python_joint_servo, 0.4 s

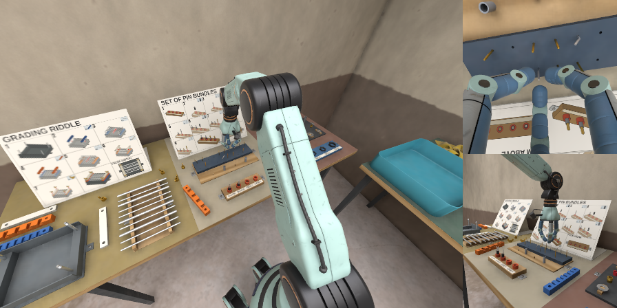R joints 22 36 75 5 61 -65, 532 -221 82, 0 1 -100, 76 65 1, 14, tips 0 -15 147, 13 8 147, -13 7 147. Torso joints 237. Base. Camera 39 159 638, 56 -44 -71, -62 -79 0
arm.servo_j([0.391, 0.622, 1.314, 0.082, 1.057, -1.130])
arm.gripper.move(0.014)
arm.move_thumb(0.000, -0.015, 0.147)
arm.move_index(0.013, 0.008, 0.147)
arm.move_middle(-0.013, 0.007, 0.147)
torso.move(0.237)
base.move(0.000, 0.000, 0.000)

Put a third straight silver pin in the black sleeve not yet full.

arm.servo_j([0.389, 0.689, 1.270, 0.082, 1.025, -1.121])
arm.move_index(0.014, 0.007, 0.147)
arm.move_middle(-0.012, 0.007, 0.147)
